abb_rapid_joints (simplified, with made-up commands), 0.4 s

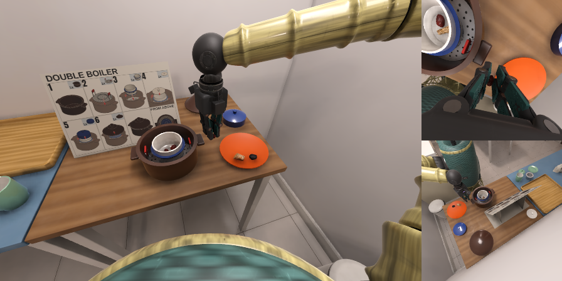R joints 132 31 69 123 -58 -76 51, 532 -8 126, 0 0 -100, 49 -87 0, 13. Torso joints 412. Head -1 44. Camera 132 -1 465, 72 -1 -69, -1 -100 0
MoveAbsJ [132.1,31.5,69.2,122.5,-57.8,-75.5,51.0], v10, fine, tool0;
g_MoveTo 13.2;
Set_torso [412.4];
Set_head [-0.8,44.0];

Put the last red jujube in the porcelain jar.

MoveAbsJ [130.5,21.3,73.4,117.9,-55.9,-74.2,50.3], v300, fine, tool0;
g_MoveTo 8.9;
